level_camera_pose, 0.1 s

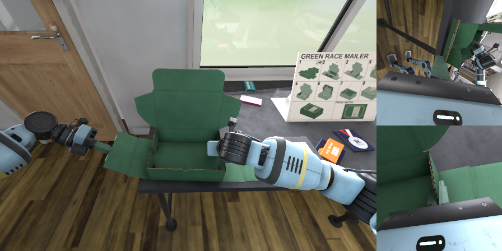R 119 489 348, 0 81 58, 100 0 0, 3. L -267 450 307, 79 61 -1, 61 -79 -1, 0. Base. Head 0 46. Camera 508, 0 72 70, 100 0 0
R530622337500581558600500500003 L433612327579561499561421499000 B500500500 E500500

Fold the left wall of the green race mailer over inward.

R530625337501582557600499500000 L433613328579561499561421499000 E501500
